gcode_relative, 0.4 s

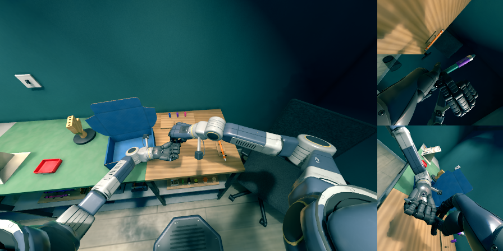R 475 21 974, 30 19 -93, 27 92 27, 7, tips 16 35 124, 24 57 126, 7 57 126, -10 43 56, -22 42 51. L 438 9 1004, -10 -66 74, -7 75 66, 0, tips 54 -100 78, 23 -50 63, 5 -46 58, -13 -44 58, -29 -45 59. Base. Head -5 48. Camera 112 -7 1484, 67 -6 -74, -9 -100 0

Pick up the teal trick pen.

T1 G91 G1 X0.0 Y0.0 Z0.0 A0.0 B0.0 C0.0 S6.2
T1 M100 (thumb) 0.7 -11.5 3.1
T1 M100 (index) 1.7 8.0 2.8
T1 M100 (middle) 0.5 6.1 3.0
T2 M100 (index) 0.0 0.1 -1.0
T2 M100 (middle) 0.0 0.6 -2.1
T2 M100 (ring) 0.2 -0.5 -1.1
